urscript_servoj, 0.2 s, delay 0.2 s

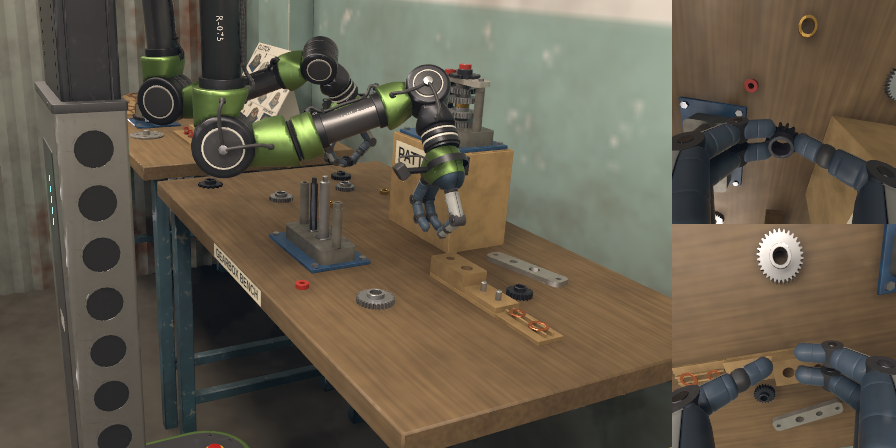R joints 19 -7 118 -36 -97 -115, 382 -391 113, 0 4 -100, 6 100 4, 19, tips 0 -18 130, 12 17 130, -12 17 130. L joints -39 -4 117 -27 -82 -140, 421 10 131, 1 0 -100, 100 8 1, 16, tips 0 17 129, 12 -16 131, -12 -16 131. Torso joints 739. Base. Camera -309 -1370 529, 43 84 -32, 89 -45 3
servoj([0.3398, -0.1279, 2.0564, -0.6359, -1.6890, -2.0066]) # right
rq_move(218) # right
set_thumb([0.000, -0.018, 0.130]) # right
set_index([0.012, 0.017, 0.130]) # right
set_middle([-0.012, 0.017, 0.130]) # right
servoj([-0.6831, -0.0644, 2.0369, -0.4747, -1.4351, -2.4436]) # left
rq_move(223) # left
set_thumb([0.000, 0.017, 0.129]) # left
set_index([0.012, -0.016, 0.131]) # left
set_middle([-0.012, -0.016, 0.131]) # left
set_torso([0.739])
set_base([0.000, 0.000, 0.0000])

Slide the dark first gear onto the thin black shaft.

servoj([0.4128, 0.0652, 1.7810, -0.7035, -1.7850, -1.7400]) # right
set_middle([-0.012, 0.017, 0.131]) # right
servoj([-0.9488, -0.0606, 2.0951, -0.5610, -1.5914, -2.3028]) # left
rq_move(254) # left
set_thumb([0.000, 0.009, 0.126]) # left
set_index([0.012, -0.008, 0.126]) # left
set_middle([-0.012, -0.008, 0.127]) # left
set_base([0.000, 0.000, 0.0003])
